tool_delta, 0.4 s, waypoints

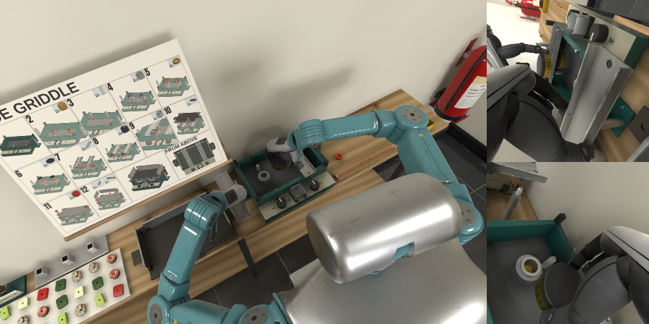R 27 804 527, 1 100 -1, -86 1 51, 34, tips 15 11 125, 16 76 125, 7 44 63. L -136 794 403, -26 82 51, -89 0 -46, 30, tips 15 -15 124, 15 -75 125, 6 -45 63. Base. Camera 912, -10 83 55, 99 12 0

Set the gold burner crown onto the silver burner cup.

R535545536499499494484t501513499i501487498m500500500 L500500499500500500485t501484498i502516497m500501501 B500500500
